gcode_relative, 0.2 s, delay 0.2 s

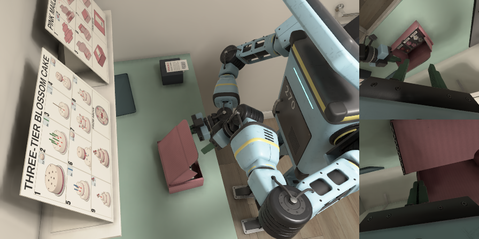R 487 -89 110, 96 14 -25, -14 99 0, 2. L 398 68 272, 49 -8 -87, 65 70 30, 50. Base. Camera 558 560 1184, -6 -56 -83, -99 12 0

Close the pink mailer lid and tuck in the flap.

T1 G91 G1 X0.0 Y0.0 Z0.0 A0.0 B0.0 C0.0 S0.0
T2 G91 G1 X21.4 Y-5.5 Z1.3 A3.6 B3.2 C-6.3 S50.3
